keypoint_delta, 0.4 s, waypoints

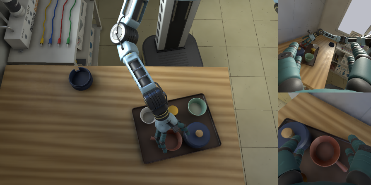R 148 936 142, 40 73 -55, -81 0 -59, 104, tips 19 -60 131, 19 60 131, -19 60 131, -19 -60 131. L 538 681 425, -96 7 -27, -28 -34 90, 112, tips 19 66 131, 19 -66 131, -19 -66 131, -19 66 131. Base. Camera 1030, 0 94 35, 100 -1 0

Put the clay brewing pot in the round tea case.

R500525500497499497504499502i500499500m500499500r500501500 L500500500 B500500500
